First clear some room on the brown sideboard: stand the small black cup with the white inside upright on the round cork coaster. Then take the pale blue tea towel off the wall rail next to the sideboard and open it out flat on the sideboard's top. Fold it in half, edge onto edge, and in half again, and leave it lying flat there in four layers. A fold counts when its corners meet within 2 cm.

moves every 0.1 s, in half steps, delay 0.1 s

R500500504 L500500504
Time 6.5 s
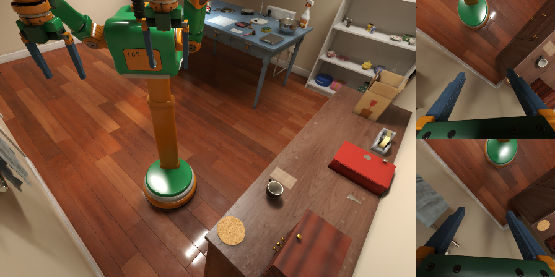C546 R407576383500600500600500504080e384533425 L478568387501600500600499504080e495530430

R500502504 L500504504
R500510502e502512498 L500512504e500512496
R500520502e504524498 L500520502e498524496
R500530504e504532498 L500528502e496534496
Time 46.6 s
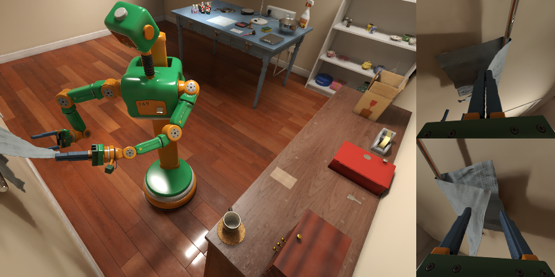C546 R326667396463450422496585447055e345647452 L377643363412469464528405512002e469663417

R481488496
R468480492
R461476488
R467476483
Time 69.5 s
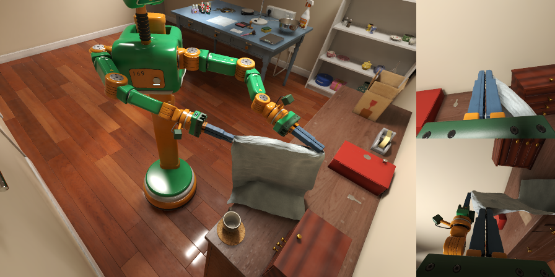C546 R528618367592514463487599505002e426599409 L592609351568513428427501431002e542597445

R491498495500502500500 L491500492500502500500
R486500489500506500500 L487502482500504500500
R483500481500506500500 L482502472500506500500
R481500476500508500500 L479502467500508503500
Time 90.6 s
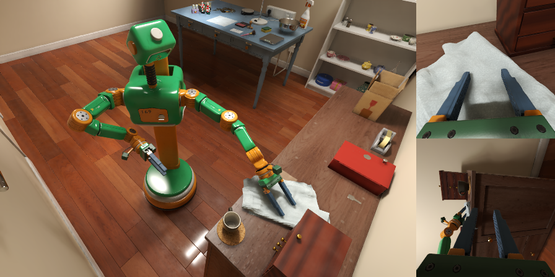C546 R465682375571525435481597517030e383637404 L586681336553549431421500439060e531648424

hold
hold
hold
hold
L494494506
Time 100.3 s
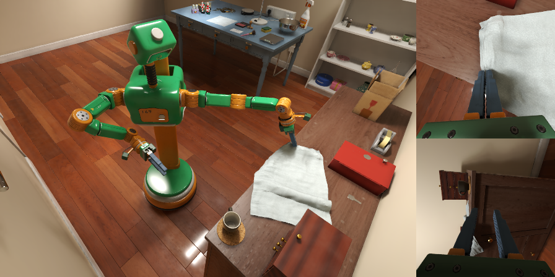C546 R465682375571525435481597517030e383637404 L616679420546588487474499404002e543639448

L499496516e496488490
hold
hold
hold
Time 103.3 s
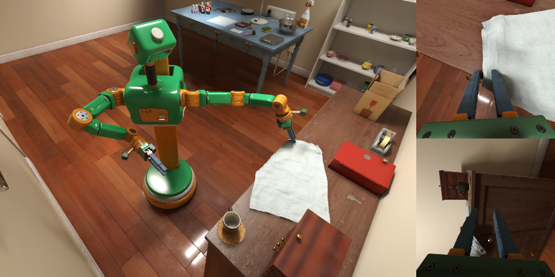C546 R465682375571525435481597517030e383637404 L618681428552584486473500404022e544645462

Le499482510
Le499490504
Re501500501 L499498499499500499500e499486504
Le496482504
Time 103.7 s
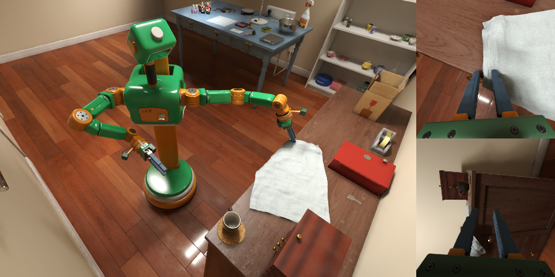C546 R465682375571525435481597517030e383637404 L618681429552584486473500404022e544643463

hold
L497498503e497486497
Le497478500
Le497478500
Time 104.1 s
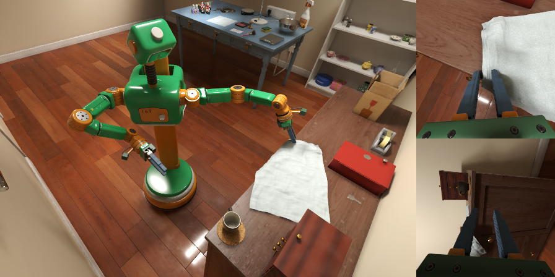C546 R465682375571525434481597517030e383637404 L618681428552584486474500403022e544640464

Le497478497
Le496480496
L499498501e496480493
L497498500500502500503e496480493
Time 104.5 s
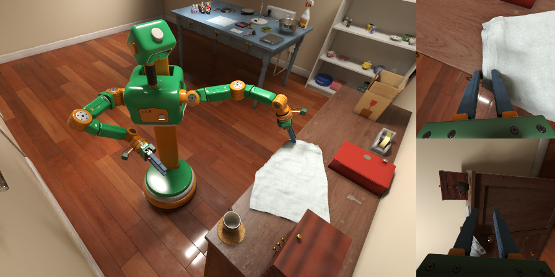C546 R465682375571525435481597517030e383637404 L618681428552584486474500403022e543634464

L497500506e497488497
L497498509
L497488509501498501500
L497478509502498504500
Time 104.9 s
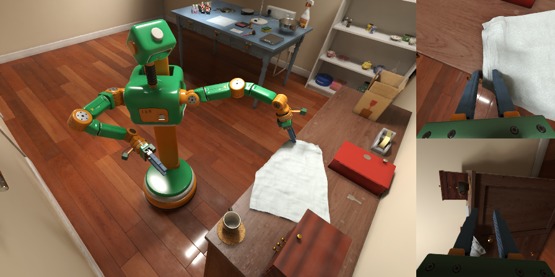C546 R465682375571525435481597517030e383637404 L618681429552584486473500404025e542631463

L496474507502498507500
L493478504502498507500
L494472506502496504500
L496468504502496504500e494500448
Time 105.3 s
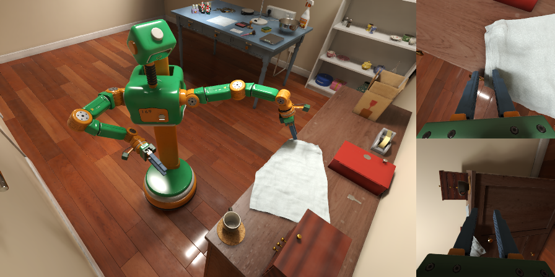C546 R465682375571525434481597517030e383637404 L618676430548587488475500403025e542631459

L482482499502500510500e494504445
L456494494505502518500e493498461
L439488486506504522500e491490478
L425490481506508525500e497488506
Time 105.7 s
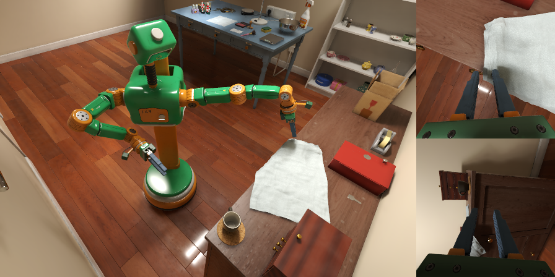C546 R465682375571525434481597517030e383637404 L614672430541591490476500403025e541630449

L416496478506510525504e505496532
L412500477506512522500
L412504474505514521508
L412506474506516520500
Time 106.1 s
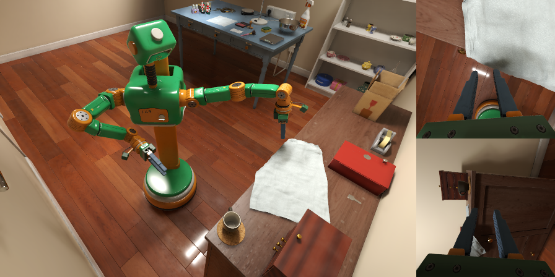C546 R465682375571525434481597517030e383637404 L597670425524597493469501405029e542629454

L417506477506516517503
L437506482503512514500
L457504490502508510500
L477502495
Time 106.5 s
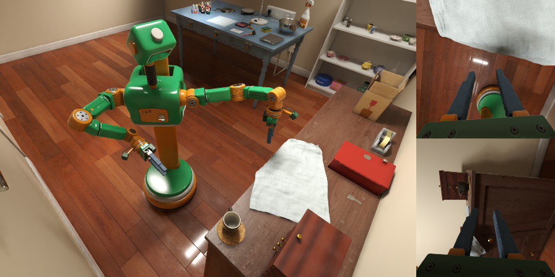C546 R465682375571525434481597517030e383637404 L581671419512599495459501409040e543632456

hold
hold
L503498497496498499500
L508496488490496496500
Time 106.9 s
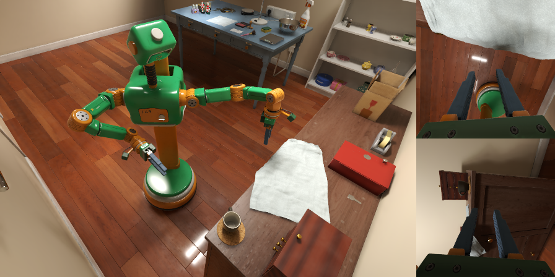C546 R465682375571525435481597517030e383637404 L579672418510599495457500409040e543633456

L516494477483494492500
L526492467477490489500
L533490460471488487500
L538488457470486485500
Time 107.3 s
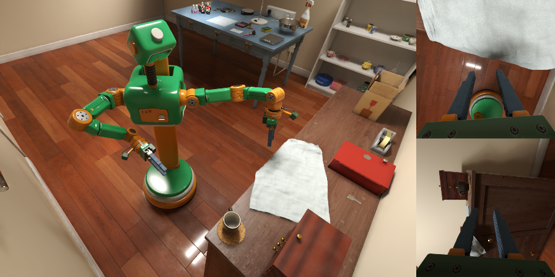C546 R465682375571525435481597517030e383637404 L583671413515598484462491408040e543634457

L538486454468486484500
L537484455468486484500
L538484457468486484500
L537484461468486484500
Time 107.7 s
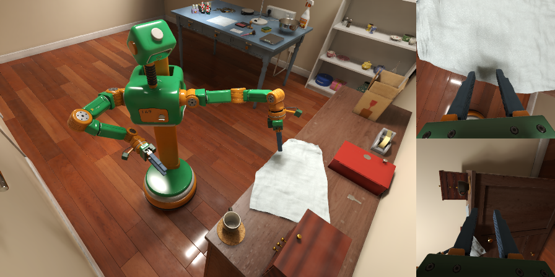C546 R465682375571525435481597517030e383637404 L592668403528589465470474408040e544638457

L536480468467486485500
L535474472466486487500
L533472479467486488500
L531470485469486487500
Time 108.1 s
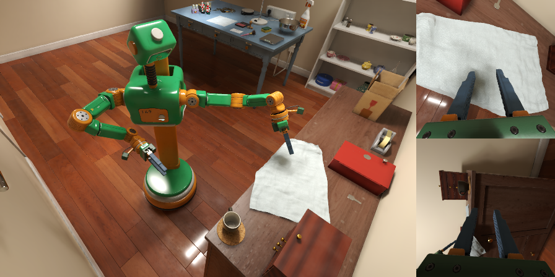C546 R465682375571525435481597517030e383637404 L600664395541575448476454414040e544646456

L529470489469486487500
L529470489467486488500
L529470489467486488500
L530468492467486488500e494526500
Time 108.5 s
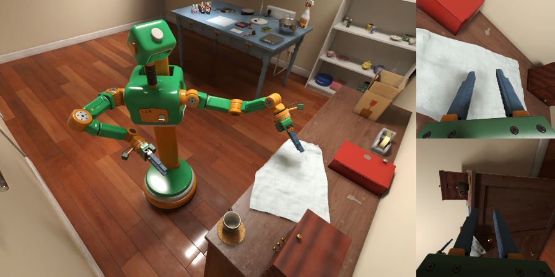C546 R465682375571525435481597517030e383637404 L607658391553557437480436426040e543654454

L528468499467486488500
L527468506467486488500
L526468513467486488500
L525468521469486489500
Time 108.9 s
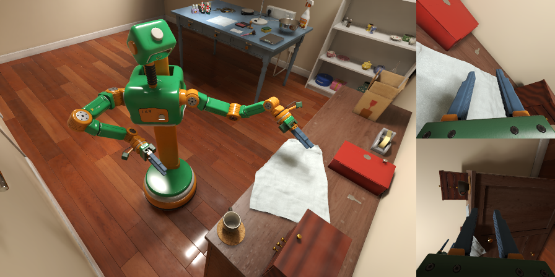C546 R465682375571525435481597517030e383637404 L614651390564535432481421442040e542661454

L523468525469488489500
L523470525469488487500
L522472526469486487500
L518474531469486487500
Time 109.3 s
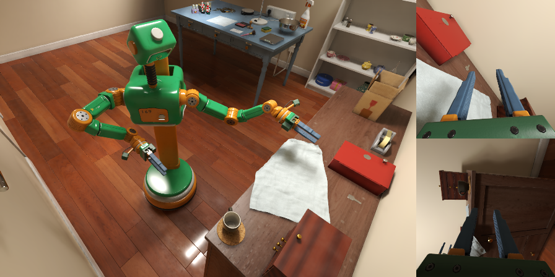C546 R465682375571525435481597517030e383637404 L620645395572513432478411460040e539667452

L514478538469486487500
L510482545469488487500
L508486549468488484500
L506492552468488484500
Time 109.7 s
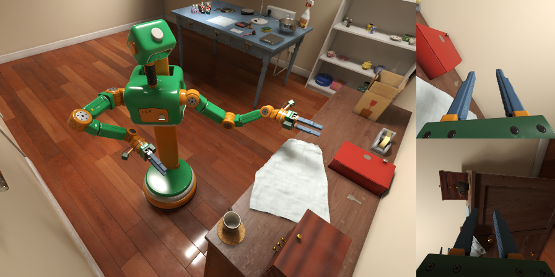C546 R465682375571525435481597517030e383637404 L624640403579489439472406481040e536674451

L497500555471488484500
L489504555471490481500e483528550
L484510546477492484500e492508589
L485520539483494489500e507474609
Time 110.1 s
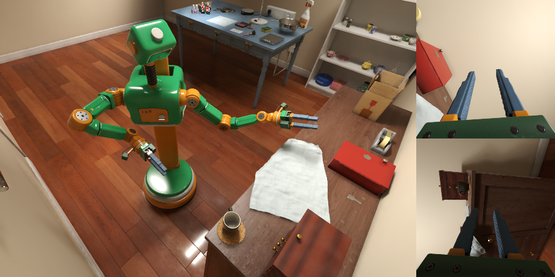C546 R465682375571525435481597517030e383637404 L624640414580465451460408500040e531681458

L482524533486496492500e509462592
L477528533486496489500e498480551
L463540536483496486500e484506529
L447554535483500483500
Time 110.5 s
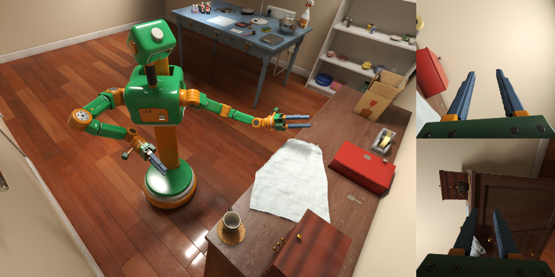C546 R465682376571525435481597517030e383637404 L621645423579454460453412508040e531676476

L437564528485502483500
L434570520487504488500
L431574509488506489500
L429576499493508490500
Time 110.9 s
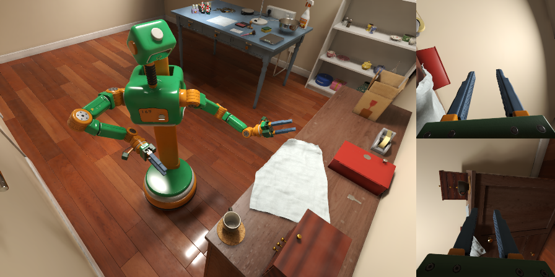C546 R465682375571525435481597517030e383637404 L608659430574441466444419518040e524682480

L430576489493508493500
L433574481493510493500
L437570476494510494500
L447560474496510496500
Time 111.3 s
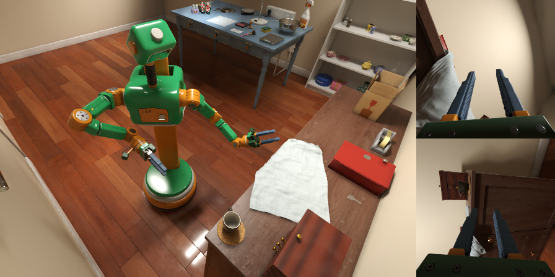C546 R465682375571525434481597517030e383637404 L593676429568435466441424526040e518689476

L461540480497508497500
L476524485499506499500
L488510492499504499500
hold
